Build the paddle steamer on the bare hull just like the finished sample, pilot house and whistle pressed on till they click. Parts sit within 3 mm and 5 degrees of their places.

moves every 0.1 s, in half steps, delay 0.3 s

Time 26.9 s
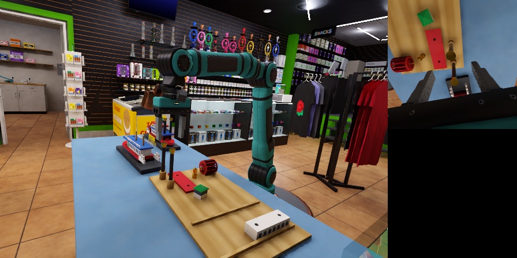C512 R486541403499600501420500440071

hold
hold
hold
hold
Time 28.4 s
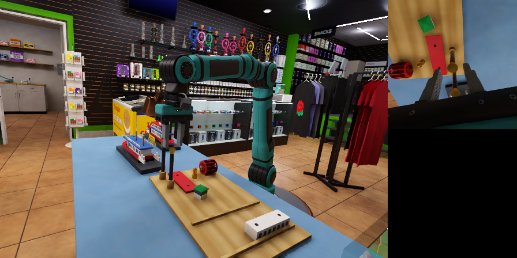C512 R488546400500600500422500437037

R501526502
hold
R501504502
hold
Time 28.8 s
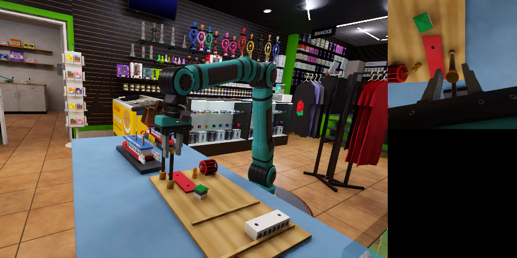C512 R488554400500600500424500435037

hold
hold
R501496502500500500473
hold
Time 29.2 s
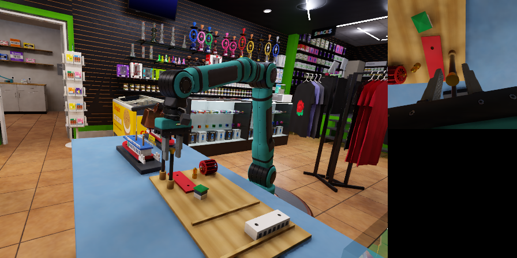C512 R488556400500600500424500435037

hold
hold
R501486502
R501466502
R501444502
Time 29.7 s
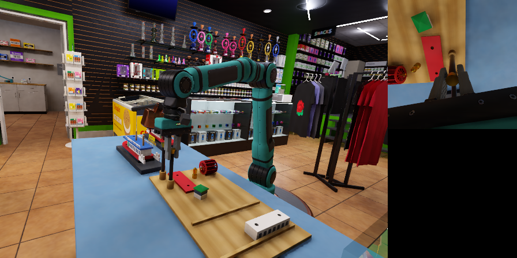C512 R488556400500600500424500435020

R501428502
R488426510
R462432519500498500500
R430444531500496500500
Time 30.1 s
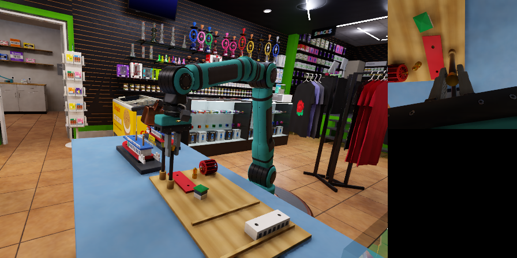C512 R488552400500600500424500435019

R400454537500494500500
R381460541500494500500
R371464544500494500500
R368468549500494500500
